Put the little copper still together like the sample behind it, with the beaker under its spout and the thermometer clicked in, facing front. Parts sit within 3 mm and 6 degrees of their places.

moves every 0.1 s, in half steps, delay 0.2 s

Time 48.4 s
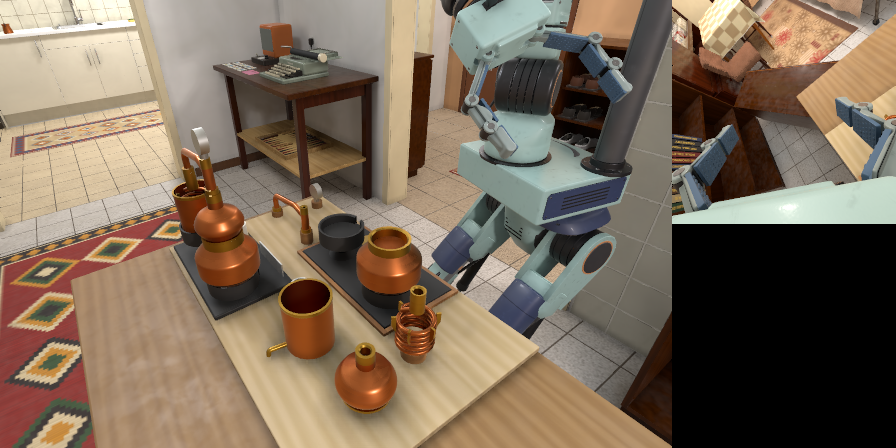C532 R566538362542562434409532473138e596460463

hold
R486506496501502506500
R462514489505506515496
R437526480510510525500
R414536476514514534493
R400540472515518540500
R393542472516518543497
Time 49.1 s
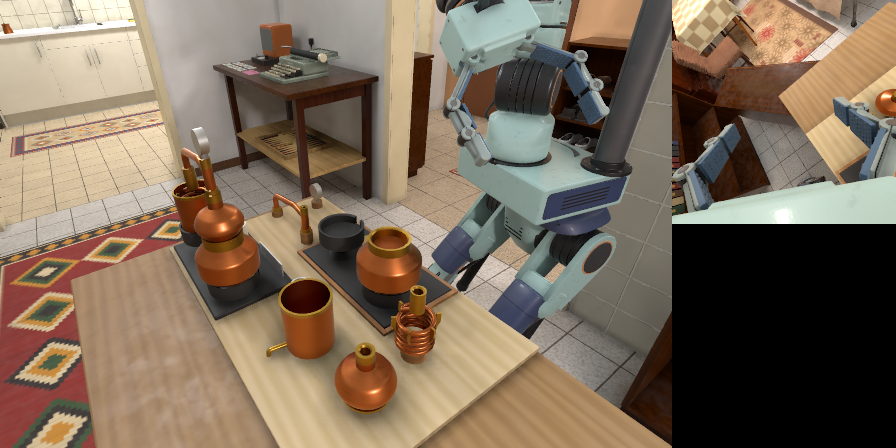C532 R553543358526573436403517481130e594460459

R389542474515518544500
R388542476515518544497
R392540481514518542500
R396540483514516539496
R404538488511514535500
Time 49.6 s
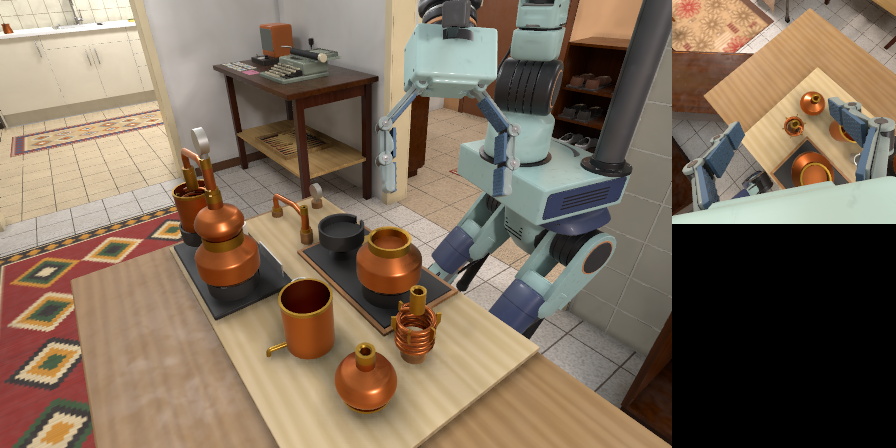C532 R524554352485583447402480496124e587461448

R407534495510514534495
R405536503509512531500
R397538512508510529495
R405536521506506520500
R424532528502502513500
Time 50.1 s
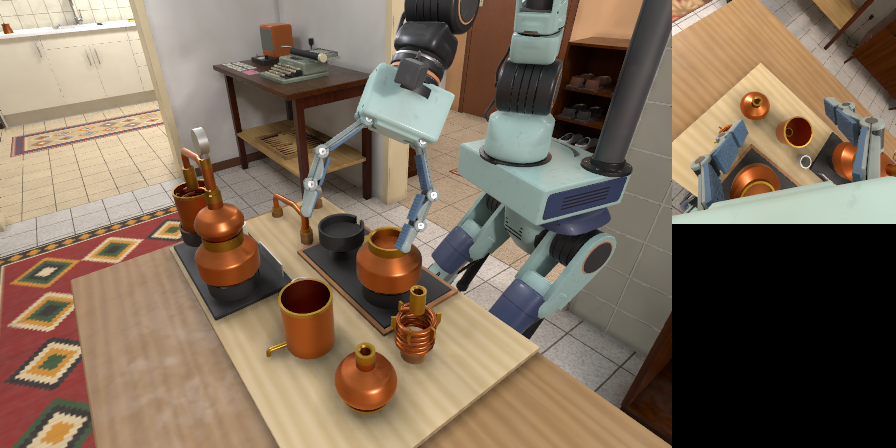C532 R498564350456579457412453503110e580464435

R442524533498500503500
R462518528497498498496
R472514527496498495500
R482512526495496492500
R486510527493494489500
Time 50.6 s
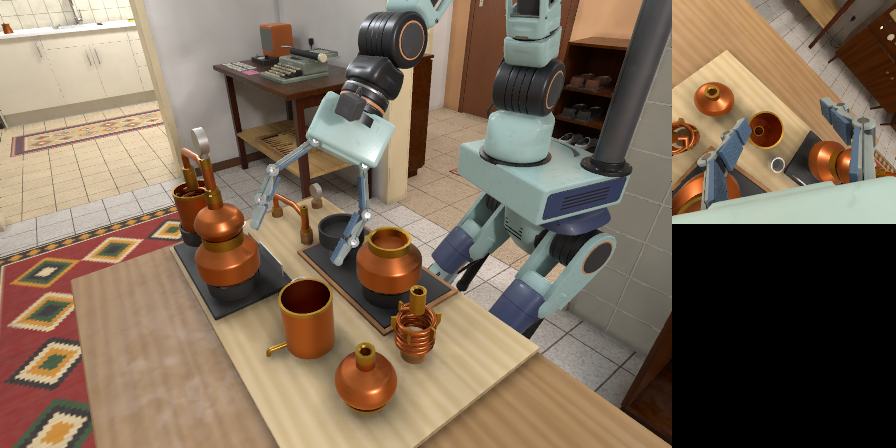C532 R483570358454577457413450503106e569466435

R487508525493494489500
R488510528492494486500
R493510531490492482500
R494512536487488476500
R497516540483486471500
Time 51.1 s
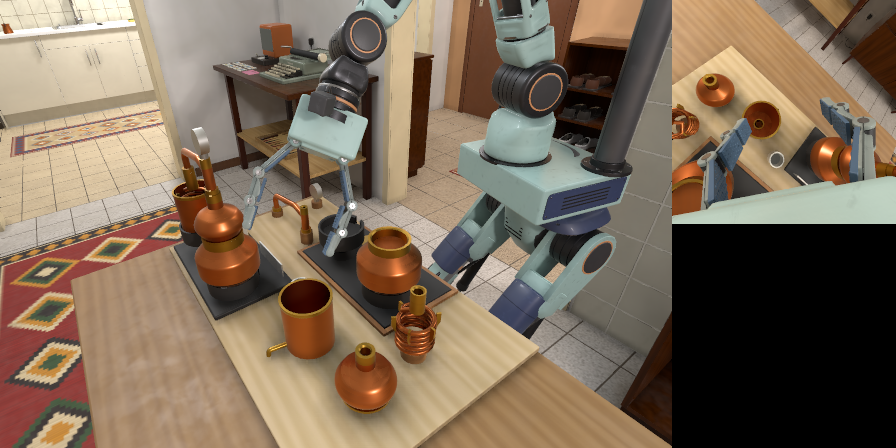C532 R480573365467579449408462501106e558468447

R499520539480484464500
R503522537477482460500
R506522529480484464500
R505518519484486472500
R504512509492492483500
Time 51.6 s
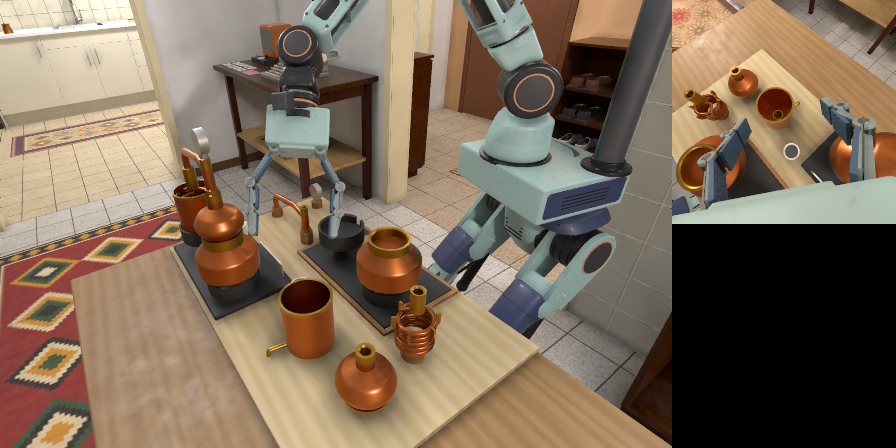C532 R480579375501575433401492491106e540478463

hold
hold
R501502498500500500500
R502516489
R504532479
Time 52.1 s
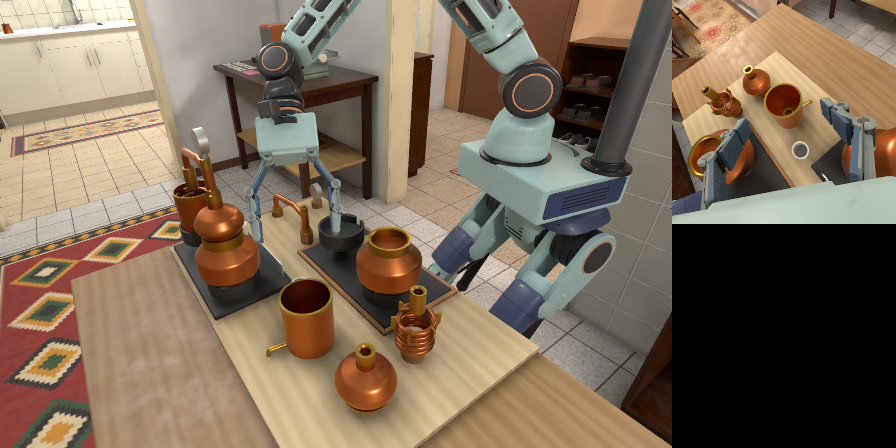C532 R481580376509571431401500487106e536482465

R506548466e471528494
R507556462
R506560459
R506556459
R505550465
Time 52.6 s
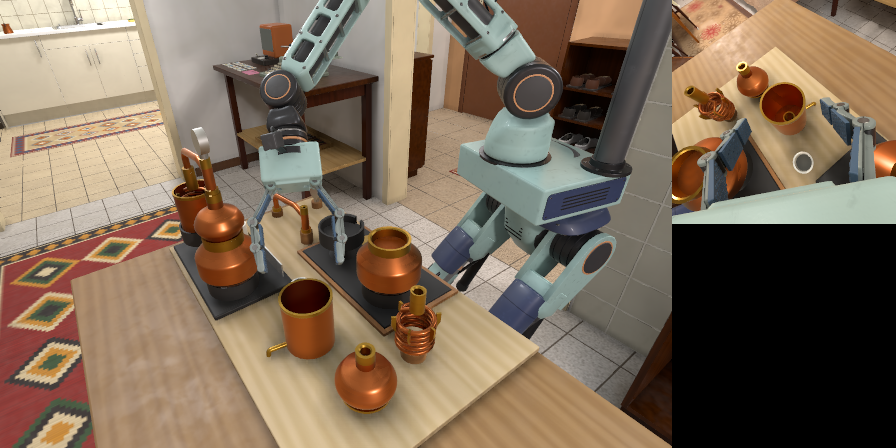C532 R483593367509571431401500487106e528490462

R505544473
R504532479
R502524485
R501512491
hold
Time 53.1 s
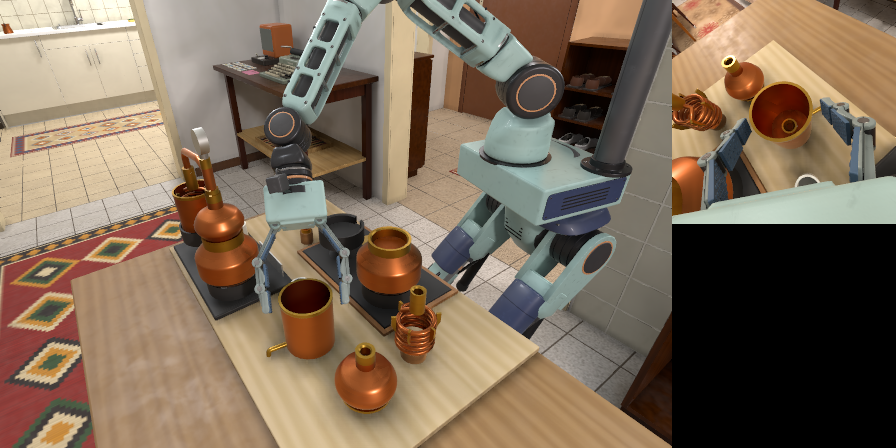C532 R484604360509571431401500487106e522497458

hold
hold
R500500500500500500460
R500500500500500500460
R500500500501500498460
R500500500501500498460
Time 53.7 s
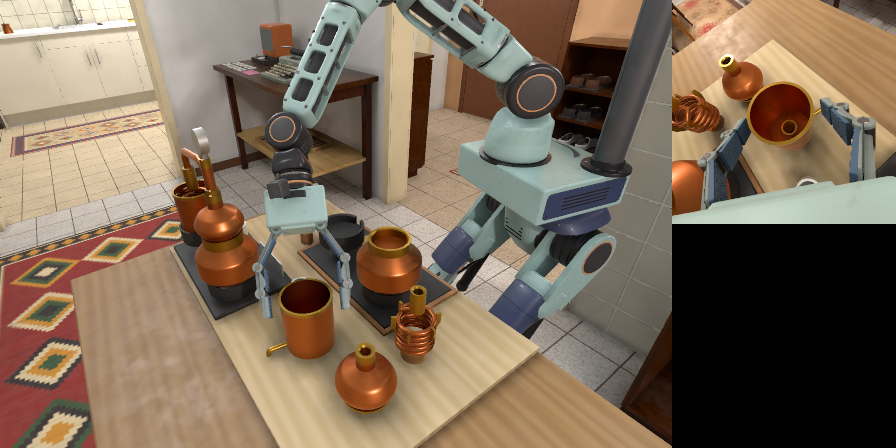C532 R484604360509571431401500487099e522497458

R500500500500500500460
R500500500499500502490
R500500500500500500490
R500500500500500500490
hold
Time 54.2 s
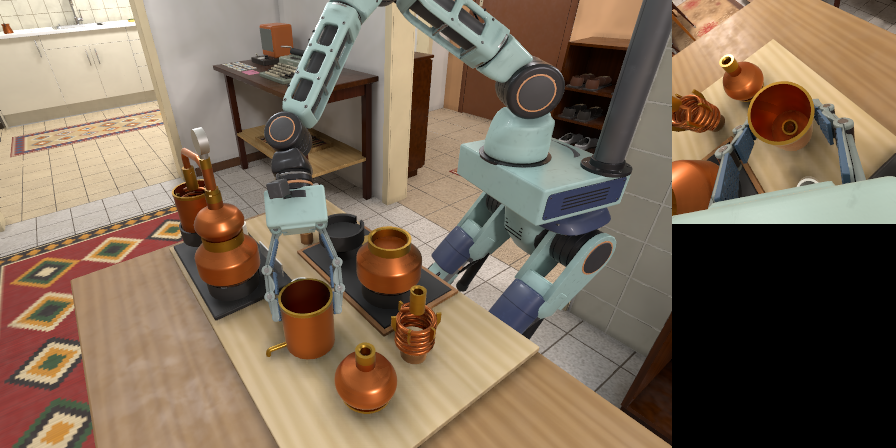C532 R484604360509572431401500487079e522497458

hold
hold
hold
R500478504500504500500
R501456510500510500500
R502448515500526500500
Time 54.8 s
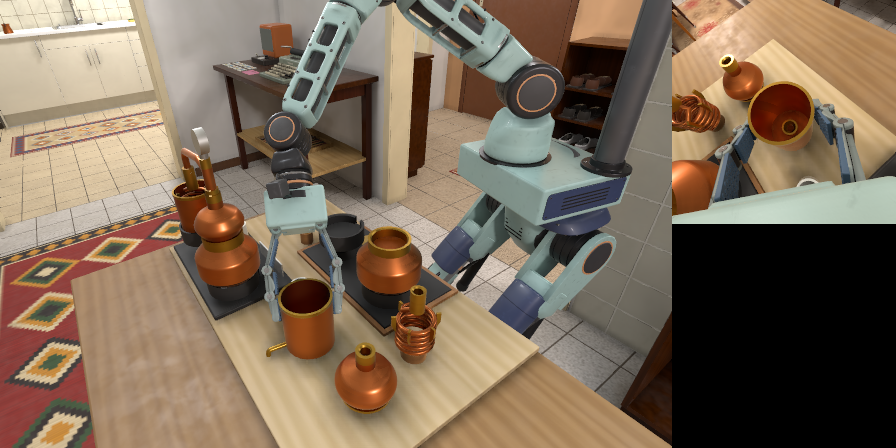C532 R484604360509572431401500487079e522496458

R505458519500542500500
R505464522500550500500
R504470524498550499500
R504474524499548497500
R504476524499546497500
